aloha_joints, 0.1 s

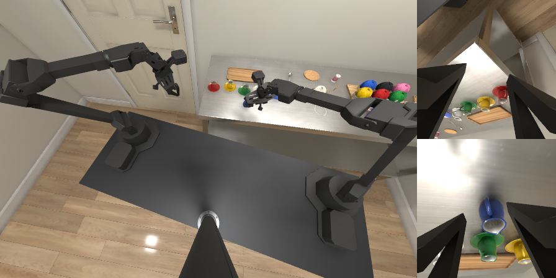R joints 54 27 87 -10 47 25, 396 -55 72, 31 20 -93, -56 83 -1, 42. L joints 41 -32 129 2 64 -6, 251 299 197, 23 -24 -94, 71 70 0, 42. Camera -148 19 665, 41 13 -90, 31 -95 0
[0.708, -0.560, 2.255, 0.032, 1.110, -0.098, 0.64, 0.939, 0.467, 1.514, -0.178, 0.815, 0.445, 0.64]

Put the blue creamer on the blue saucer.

[0.708, -0.560, 2.255, 0.032, 1.110, -0.098, 0.64, 0.939, 0.488, 1.508, -0.178, 0.810, 0.445, 0.55]
